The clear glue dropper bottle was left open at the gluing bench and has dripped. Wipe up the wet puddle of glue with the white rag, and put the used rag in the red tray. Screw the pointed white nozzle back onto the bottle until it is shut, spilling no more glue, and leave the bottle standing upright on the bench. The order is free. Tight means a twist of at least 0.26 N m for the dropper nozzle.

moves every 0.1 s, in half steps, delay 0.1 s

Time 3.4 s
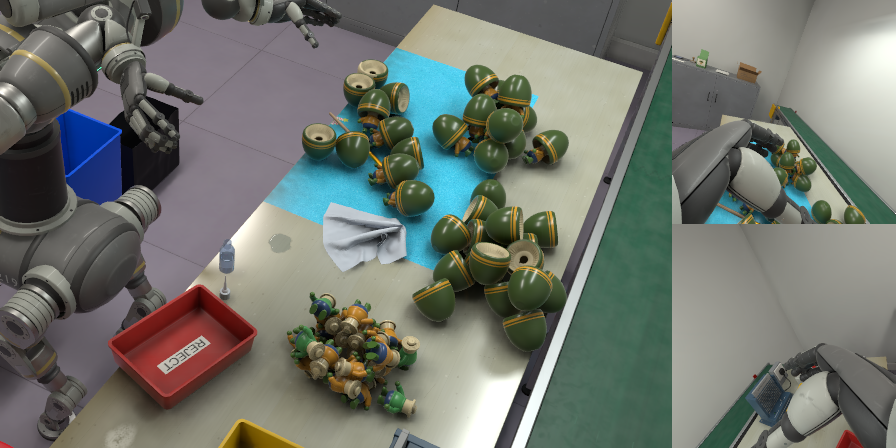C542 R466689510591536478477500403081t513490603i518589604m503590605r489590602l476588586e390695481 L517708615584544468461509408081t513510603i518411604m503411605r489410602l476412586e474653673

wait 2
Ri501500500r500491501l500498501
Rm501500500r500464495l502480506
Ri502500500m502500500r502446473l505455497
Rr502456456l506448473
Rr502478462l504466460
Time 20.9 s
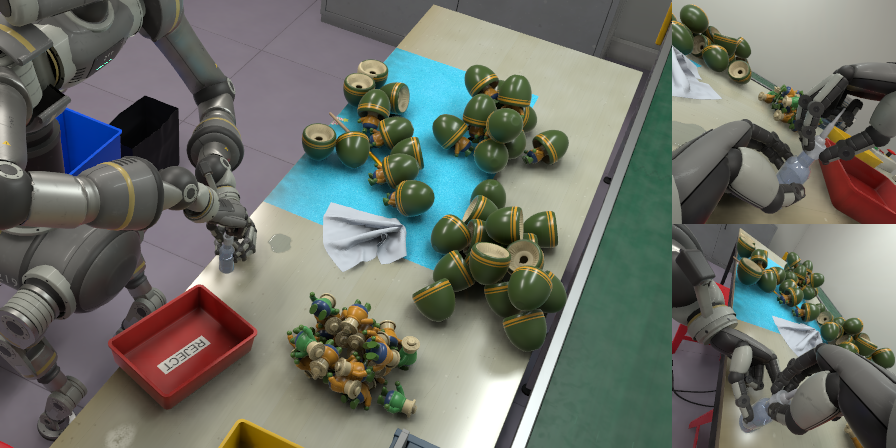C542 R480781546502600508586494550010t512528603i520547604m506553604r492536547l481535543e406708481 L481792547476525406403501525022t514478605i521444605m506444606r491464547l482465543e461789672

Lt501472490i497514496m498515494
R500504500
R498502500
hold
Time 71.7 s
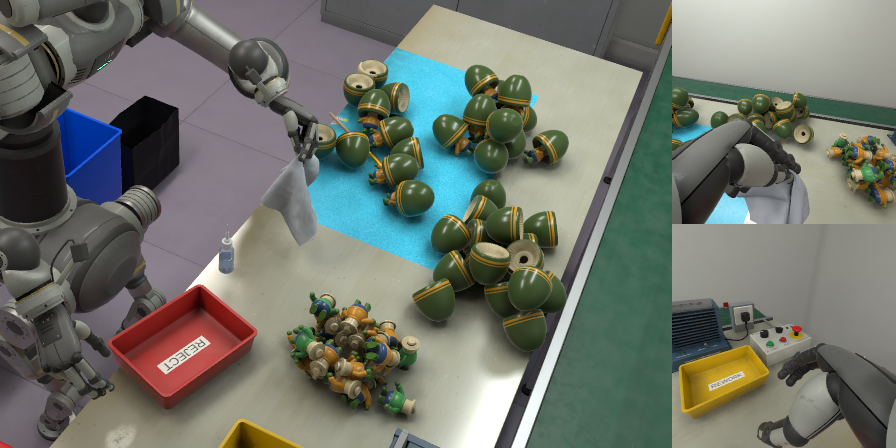C542 R447750442556582511518500402050t513508604i520570606m505571605r492533555l482533550e343722488 L510747568507571430400501491000t511460604i521458605m505454607r491463547l481465543e491767659

L490468453500508500500
L480452422502512500500
L470442397502516500500e525454388
L457444384502518500500e517448383
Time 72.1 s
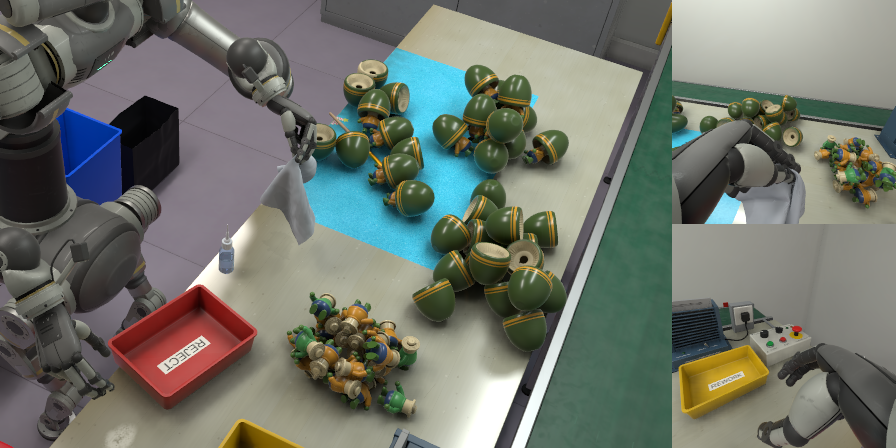C542 R447750442556582510518500402050t513508604i520570606m505571605r492533555l482533550e343722488 L507740556502571430400501498000t511460604i521458605m505454607r491463547l481465543e496761641

L447458384502518500500t506472486i494515493m499518490e518432401
L435476385502518500500t507468482i493518491m499520488e524414424
L430488388502518498500t507464478i492520490m498522486e513418429
L426496390502518500500t508461474i491521488m498524484e490448417
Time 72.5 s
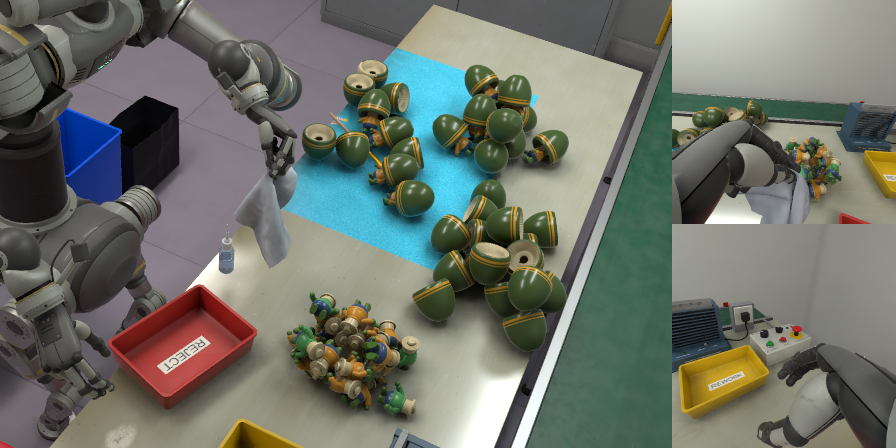C542 R447750442556582510518500402050t513508604i520570606m505571605r492533555l482533550e343722488 L494732531493573432401501511000t511460604i521458606m505454607r491463547l481465543e499745622

L424500388500518500500t510458469i490523486m498526482e469470409
L422504388500518500500t510456467i489524486m497526481e470460415
L424512394502518500500e479434430
L435546409502518500500e487432455
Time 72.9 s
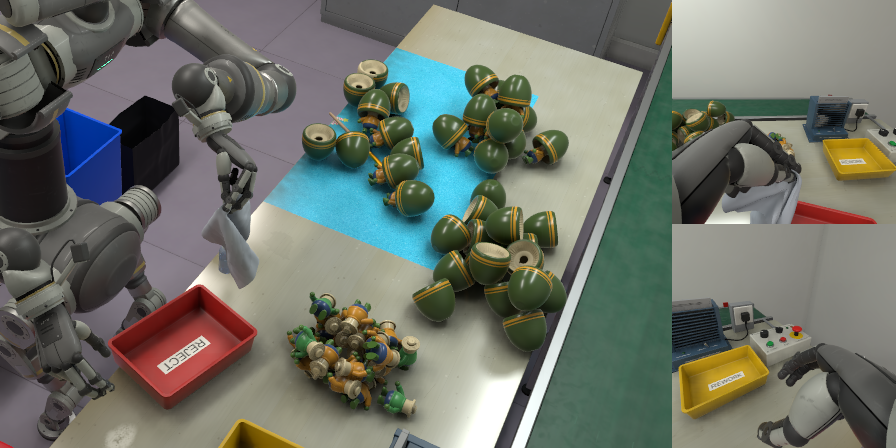C542 R447750442556582510518500402050t513508604i520570606m505571605r492533555l482533550e343722488 L478732508484574434403501524000t511460604i522458605m505455607r491463547l481465543e493735604

L451582430500518500500i489523486e494448475
L473614464500512500500e502470494
L493630489e504510506
L502636504e497562514
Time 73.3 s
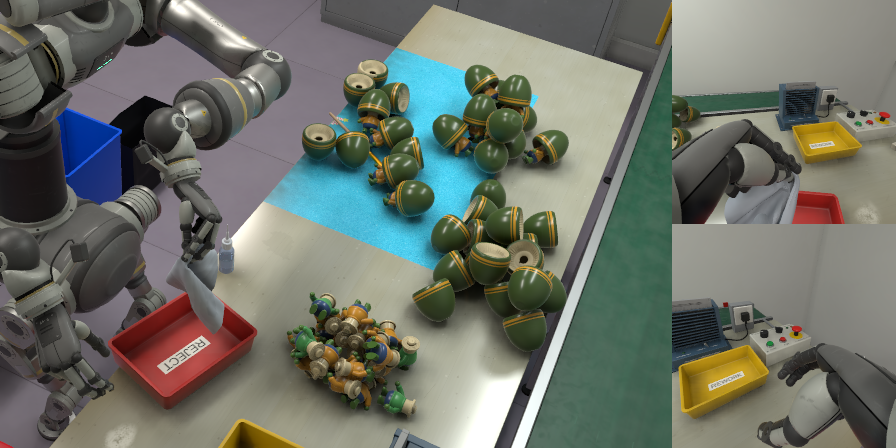C542 R447750442556582511518500402050t513508604i520570606m505571605r492533555l482533550e343722488 L468751495478575437406501534000t511459604i522458605m505454607r491463547l481465543e492729601

L499634508t509459471i490522488m497525483e489586515
L500618506t507465478i491519490m498522486r500500499l500499499e485582515
L500594504t505472486i493515493m498518490r500500498e479576516
L500566504t504477489i494513494m499516491r500500499e481558513
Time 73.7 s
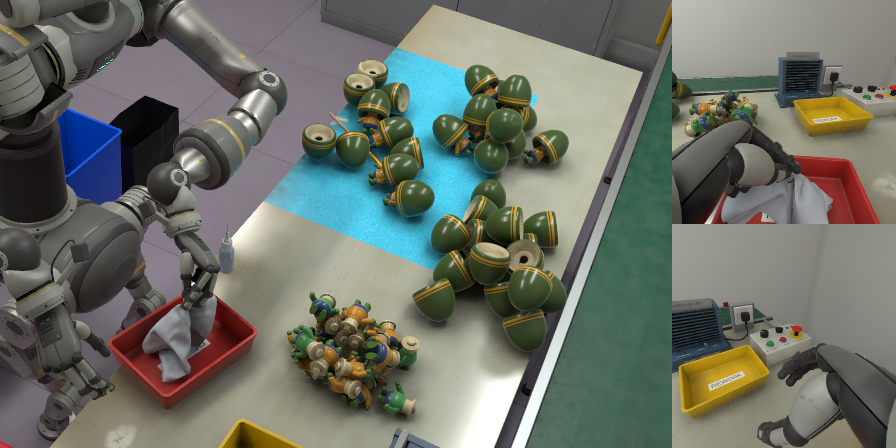C542 R447750442556582511518500402050t513508604i520570606m505571605r492533555l482533550e343722488 L468777496478574437406501534000t511460604i522458605m505454607r491463547l481465542e489746604

L500542504l501500500
L502522502
hold
L500500500
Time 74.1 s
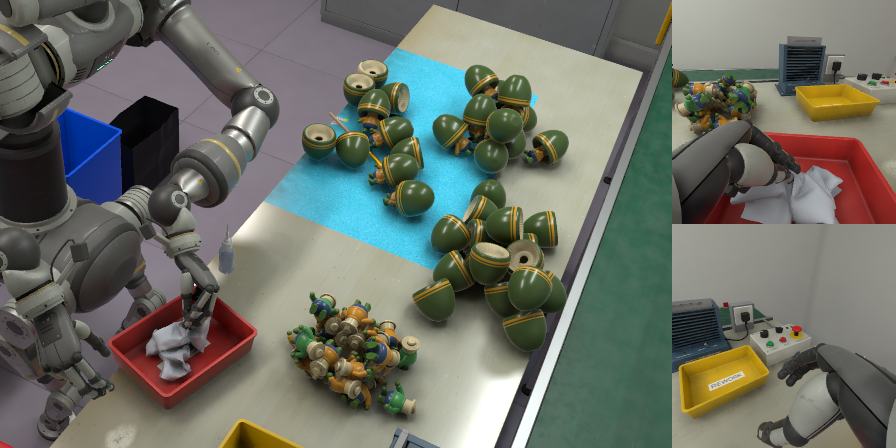C542 R447750442556582511518500402050t513508604i520570606m505571605r492533555l482533550e343722488 L468785497478574437406501534000t510460604i521458606m504454608r491463546l481464542e487750606

hold
hold
hold
L500498500
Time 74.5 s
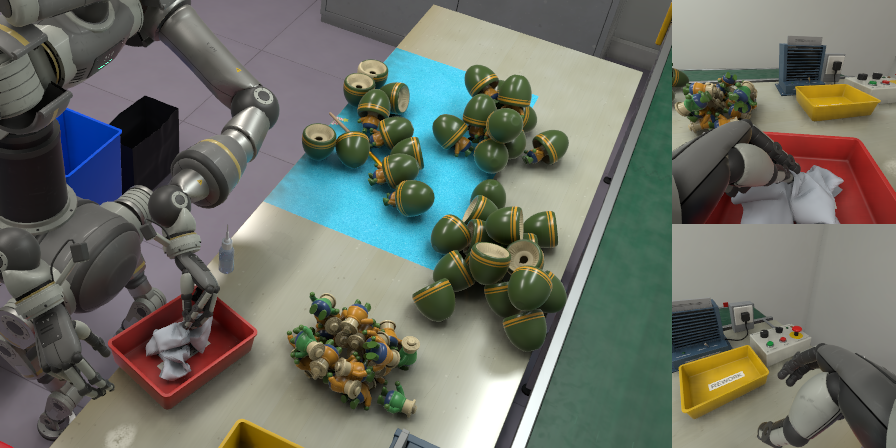C542 R447750442556582511518500402050t513508604i520570606m505571605r492533555l482533550e343722488 L468785497478574437406501534000t510460604i521458606m504454607r491463546l482464542e487750605

hold
L500498500
Lr500500501
hold
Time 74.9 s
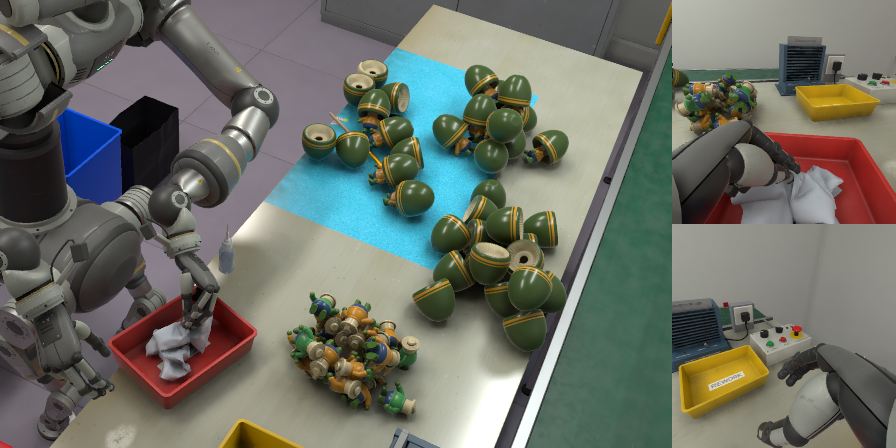C542 R447750442556582511518500402050t513508604i520570606m505571605r492533555l482533550e343722488 L468785497478574437406501534000t510460604i521458606m504454607r491463546l482464542e487750605

hold
hold
Lt504489495i498505498m501507495r500501501l501501501
Lt502514502i502485502m502487499r500503503l501501502
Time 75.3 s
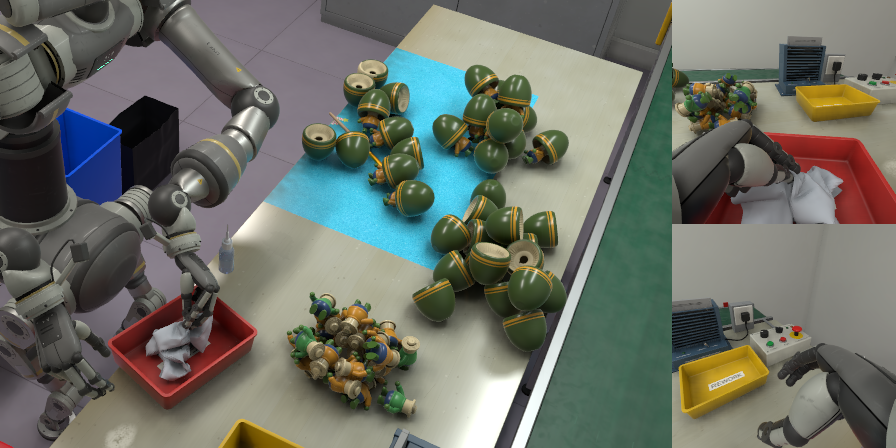C542 R447750442556582511518500402050t513508604i520570606m505571605r492533555l482533550e343722488 L468785497478574437406501534000t510460604i521458606m504454607r491464547l482464542e487750605

Lt502532501i500470500m501477498r500502507l501503505
Lt502539500i499467499m500473498r500501504l500502504
L500500500500498500500t501529499i498478498r500500503l500501503
Lt500513498r500500502l500500502
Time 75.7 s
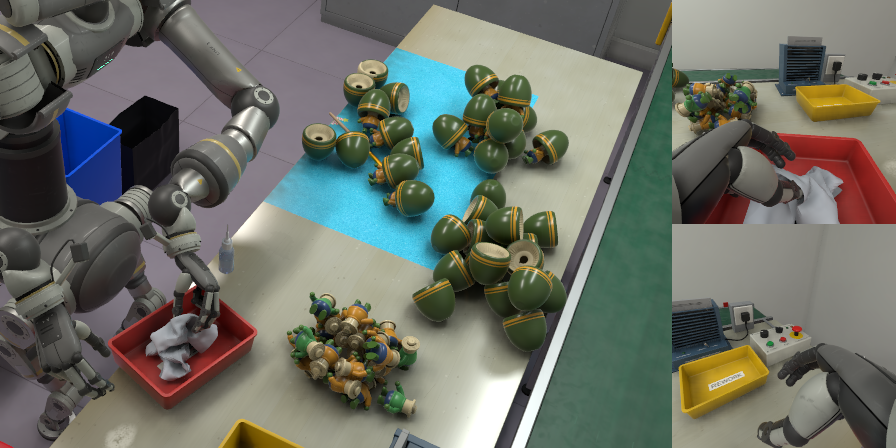C542 R447750442556582511518500402050t513508604i520570606m505571605r492533555l482533550e343722488 L468785497478574437406501534048t513490606i521429606m506430606r492466553l482467547e487750605

L500496500
L500478500i499500500r500500502
L500454502l500500502
L502426504r500500501e518460497
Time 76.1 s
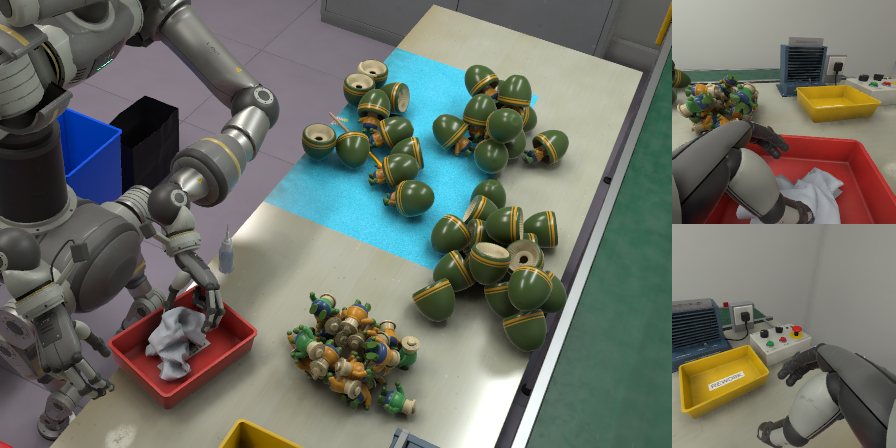C542 R447750442556582511518500402050t513508604i520570606m505571605r492533555l482533550e343722488 L468782497478574437406501533060t513497604i520424605m505424605r492466555l482467548e488749605

L503404510e524446500
L508398523e527444510
L511400535e531448520
L515404543e532452529
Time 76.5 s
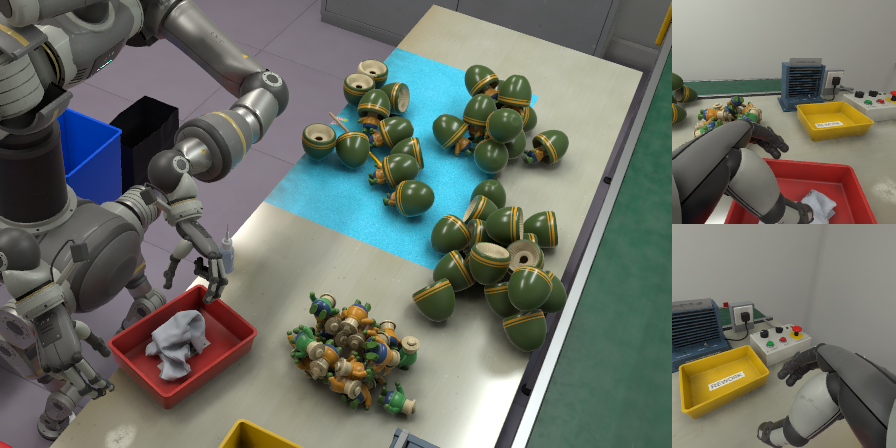C542 R447750442556582511518500402050t513508604i520570606m505571605r492533555l482533550e343722488 L469762501479574437406501533060t513497604i520424605m505424605r492466555l482467550e494737607

L516410547e530454532
L517422543e526458530
L513436535e518466525
L508456523e511476517
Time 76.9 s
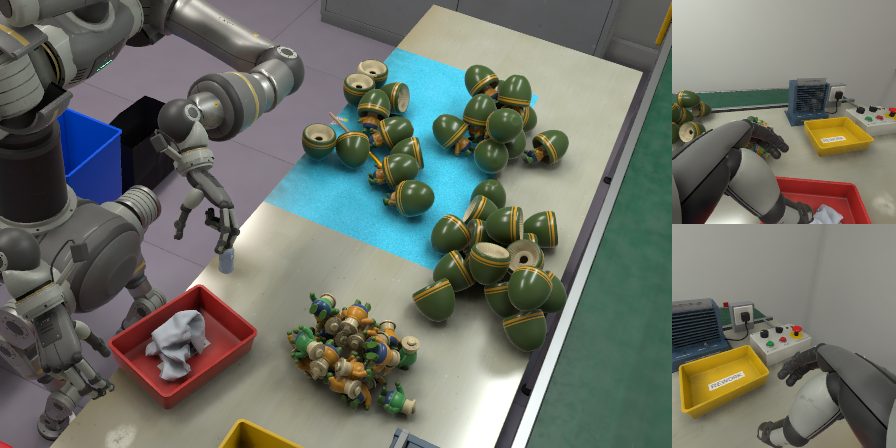C542 R447750442556582511518500402050t513508604i520570606m505571605r492533555l482533550e343722488 L473744510478574436406501533060t513497604i520424605m505424605r492466555l482467550e499729613

L505472514
L503488508
L502496502
hold
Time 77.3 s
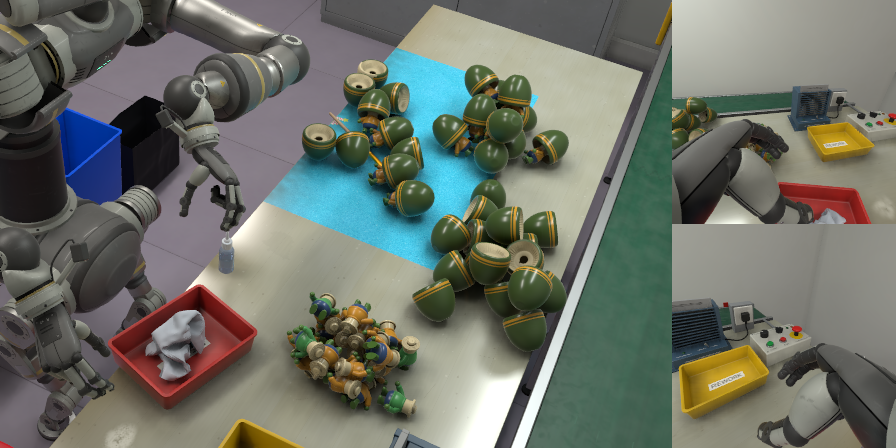C542 R447750442556582511518500402050t513508604i520570606m505571605r492533555l482533550e343721488 L474739513478574437406501533060t513497604i520424605m505424605r492466555l482467550e500727615

hold
hold
hold
hold
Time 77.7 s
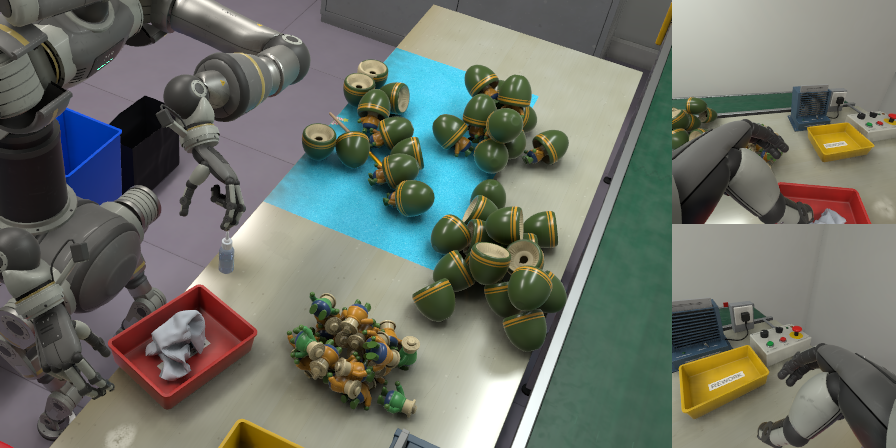C542 R447750442556582511518500402050t513508604i520570606m505571605r492533555l482533550e343721488 L474739513478574437406501533060t513497604i520424605m505424605r492466555l482467550e500727615

hold
hold
hold
hold
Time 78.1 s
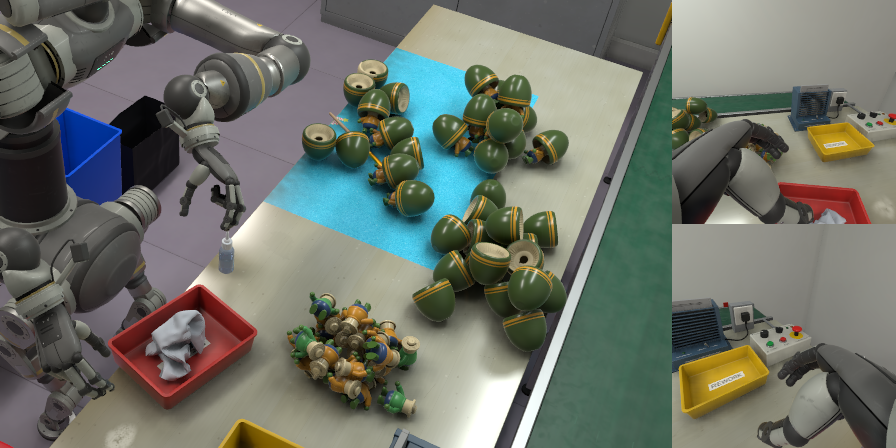C542 R447750442556582511518500402050t513508604i520570606m505571605r492533555l482533550e343721488 L474739513478574437406501533060t513497604i520424605m505424605r492466555l482467550e500727615

hold
hold
hold
hold
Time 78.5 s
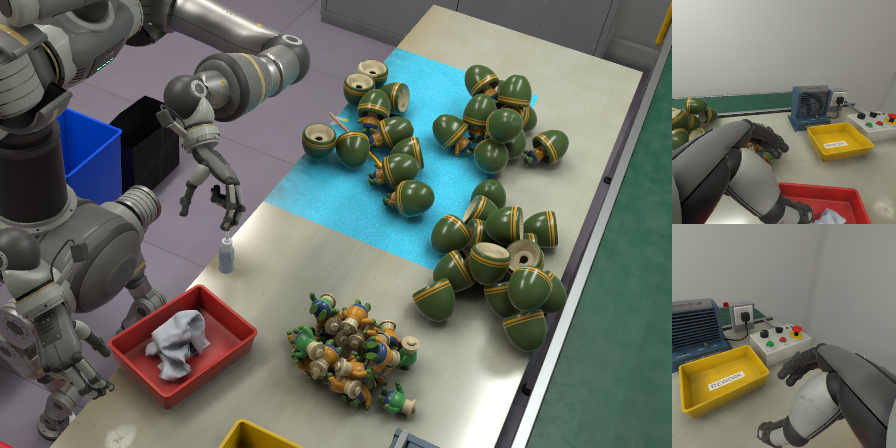C542 R447750442556582511518500402050t513508604i520570606m505571605r492533555l482533550e343721488 L474739513478574437406501533060t513497604i520424605m505424605r492466555l482467550e500727615

hold
hold
hold
hold
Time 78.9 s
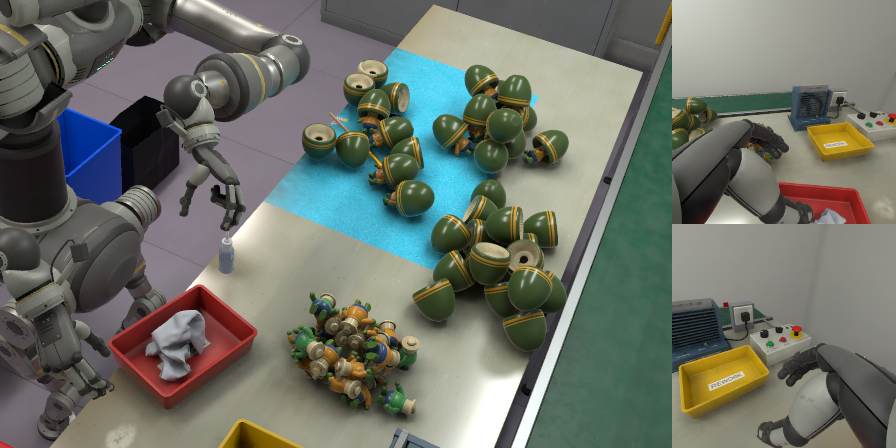C542 R447750442556582511518500402050t513508604i520570606m505571605r492533555l482533550e343721488 L474739513478574437406501533060t513497604i520424605m505424605r492466555l482467550e500727615

done
